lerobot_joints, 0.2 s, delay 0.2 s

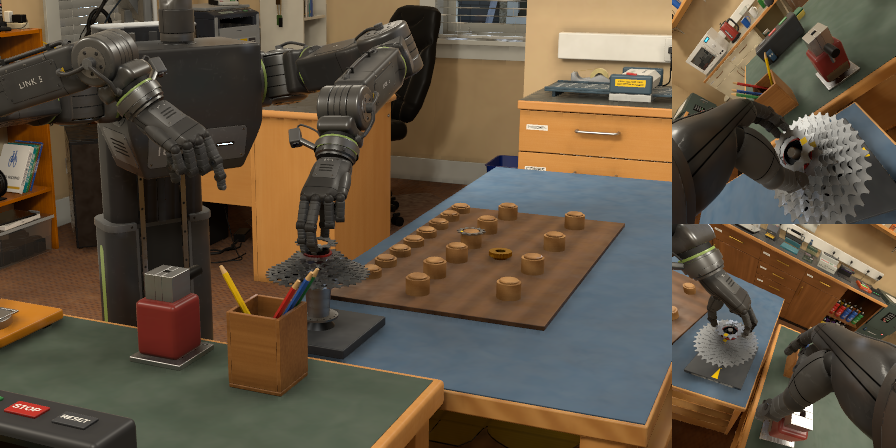R joints 95 56 -77 91 99 -67 19, 575 -210 246, -11 27 -96, 92 39 0, 48, tips 12 -2 105, 12 80 105, 5 37 62, -8 34 55, -18 32 50. L joints 105 13 -111 71 106 -40 5, 620 -49 146, 2 -1 -100, -64 77 -2, 55, tips 13 -6 105, 20 -74 105, 5 -73 105, -8 -35 50, -18 -34 46. Torso joints 704. Base. Camera 1859 -799 557, -82 52 -26, 53 84 -1
{"right_j1.pos": 94.8, "right_j2.pos": 55.6, "right_j3.pos": -76.9, "right_j4.pos": 91.3, "right_j5.pos": 98.6, "right_j6.pos": -66.9, "right_j7.pos": 19.1, "right_grip.pos": 59, "right_thumb_x.pos": 12.4, "right_thumb_y.pos": -2.1, "right_thumb_z.pos": 104.8, "right_index_x.pos": 12.4, "right_index_y.pos": 80.2, "right_index_z.pos": 105.3, "right_middle_x.pos": 5.3, "right_middle_y.pos": 36.7, "right_middle_z.pos": 62.1, "right_ring_x.pos": -7.9, "right_ring_y.pos": 33.5, "right_ring_z.pos": 55.3, "right_little_x.pos": -17.6, "right_little_y.pos": 32.5, "right_little_z.pos": 49.8, "left_j1.pos": 104.9, "left_j2.pos": 12.7, "left_j3.pos": -111.4, "left_j4.pos": 71.1, "left_j5.pos": 106.1, "left_j6.pos": -40.1, "left_j7.pos": 5.4, "left_grip.pos": 69, "left_thumb_x.pos": 12.7, "left_thumb_y.pos": -5.6, "left_thumb_z.pos": 104.6, "left_index_x.pos": 20.1, "left_index_y.pos": -73.7, "left_index_z.pos": 105.3, "left_middle_x.pos": 5.3, "left_middle_y.pos": -73.1, "left_middle_z.pos": 105.5, "left_ring_x.pos": -8.3, "left_ring_y.pos": -35.0, "left_ring_z.pos": 50.2, "left_little_x.pos": -17.9, "left_little_y.pos": -33.9, "left_little_z.pos": 45.9, "t1.pos": 704.1, "forward.pos": 0.0, "left.pos": 0.0, "turn_left.pos": 0.0}

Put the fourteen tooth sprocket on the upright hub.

{"right_j1.pos": 94.8, "right_j2.pos": 55.6, "right_j3.pos": -76.9, "right_j4.pos": 91.3, "right_j5.pos": 98.5, "right_j6.pos": -66.9, "right_j7.pos": 19.1, "right_grip.pos": 59, "right_thumb_x.pos": 12.0, "right_thumb_y.pos": -1.8, "right_thumb_z.pos": 104.7, "right_index_x.pos": 12.4, "right_index_y.pos": 79.6, "right_index_z.pos": 105.2, "right_middle_x.pos": 5.3, "right_middle_y.pos": 36.7, "right_middle_z.pos": 62.2, "right_ring_x.pos": -7.9, "right_ring_y.pos": 33.5, "right_ring_z.pos": 55.4, "right_little_x.pos": -17.4, "right_little_y.pos": 32.5, "right_little_z.pos": 49.2, "left_j1.pos": 104.3, "left_j2.pos": 11.8, "left_j3.pos": -111.6, "left_j4.pos": 69.8, "left_j5.pos": 106.0, "left_j6.pos": -41.1, "left_j7.pos": 4.0, "left_grip.pos": 50, "left_thumb_x.pos": 12.5, "left_thumb_y.pos": -11.3, "left_thumb_z.pos": 104.6, "left_index_x.pos": 19.8, "left_index_y.pos": -71.6, "left_index_z.pos": 105.5, "left_middle_x.pos": 5.3, "left_middle_y.pos": -69.7, "left_middle_z.pos": 105.0, "left_ring_x.pos": -8.3, "left_ring_y.pos": -35.1, "left_ring_z.pos": 49.9, "left_little_x.pos": -17.1, "left_little_y.pos": -33.7, "left_little_z.pos": 46.1, "t1.pos": 704.1, "forward.pos": 0.0, "left.pos": 0.0, "turn_left.pos": 0.0}
